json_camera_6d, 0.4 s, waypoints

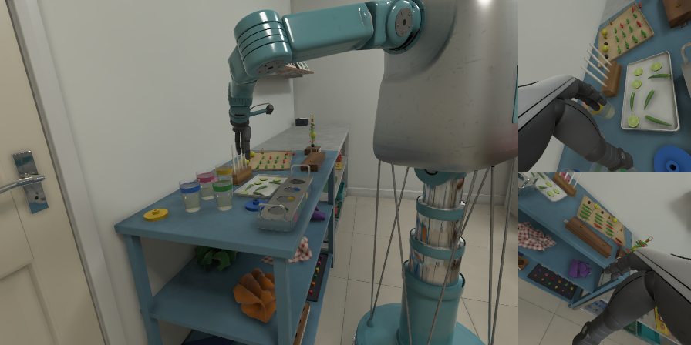R 657 -271 1207, 7 96 28, -86 -9 51, 96, tips 15 -12 123, 21 106 124, 4 106 125. L -50 -67 950, 8 96 27, 24 25 -94, 83, tips 15 2 124, 21 -96 126, 4 -96 125. Base. Camera 378, -7 -96 -28
{"right": {"position": [0.657, -0.271, 1.207], "rotation": [-0.509, 0.278, -0.815, -0.858, -0.089, 0.506], "gripper": 0.096, "thumb": [0.015, -0.012, 0.123], "index": [0.021, 0.106, 0.124], "middle": [0.004, 0.106, 0.125]}, "left": {"position": [-0.050, -0.067, 0.950], "rotation": [0.967, -0.137, 0.214, 0.243, 0.249, -0.938], "gripper": 0.083, "thumb": [0.015, 0.002, 0.124], "index": [0.021, -0.096, 0.126], "middle": [0.004, -0.096, 0.125]}, "base": [0.000, 0.000, 0.000]}

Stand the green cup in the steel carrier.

{"right": {"position": [0.658, -0.271, 1.207], "rotation": [-0.509, 0.277, -0.815, -0.858, -0.086, 0.507], "gripper": 0.096, "thumb": [0.015, -0.012, 0.123], "index": [0.021, 0.106, 0.124], "middle": [0.004, 0.106, 0.125]}, "left": {"position": [-0.120, -0.009, 0.911], "rotation": [0.986, -0.111, 0.125, 0.151, 0.269, -0.951], "gripper": 0.083, "thumb": [0.015, 0.002, 0.124], "index": [0.021, -0.096, 0.125], "middle": [0.004, -0.096, 0.125]}, "base": [0.000, 0.000, 0.000]}
